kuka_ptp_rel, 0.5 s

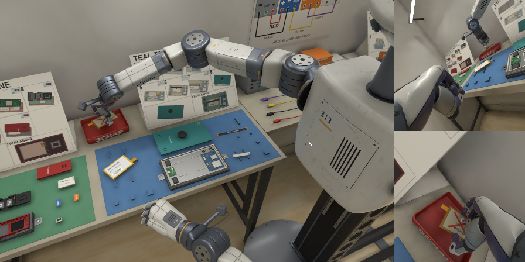R joints 87 60 -106 60 60 -62 82, 617 -625 48, 0 0 -100, 38 -92 0, 33, tips 16 14 110, 16 79 109, 6 45 63, -11 43 56, -22 42 51. L joints 45 19 -70 94 -157 19 -154, 549 -147 53, 35 -54 -76, -41 65 -65, 0, tips 21 -44 80, 17 -48 125, 6 -43 74, -10 -41 66, -22 -39 60. Torso joints 654. Base. Camera 587 273 772, -28 -67 -69, -92 39 0

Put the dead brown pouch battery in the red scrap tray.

R: PTP_REL {A1 -1.04, A2 0.09, A3 0.09, A4 -0.52, A5 -0.07, A6 1.07, A7 0.10}
R: GRIP(18.1)
L: PTP_REL {A1 0.01, A2 -0.06, A3 -0.01, A4 -0.04, A5 -0.02, A6 0.05, A7 0.00}
